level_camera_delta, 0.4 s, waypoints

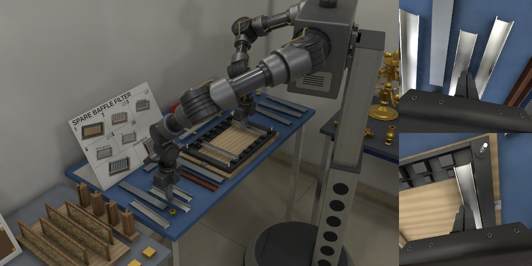R 195 1062 1696, 0 100 0, 62 0 79, 1. L -126 1083 1251, 0 100 0, 62 0 79, 1. Base. Camera 1949, -1 54 84, 100 1 0

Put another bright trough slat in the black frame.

R500501500500500500515 L500500500500500500499 B500500500
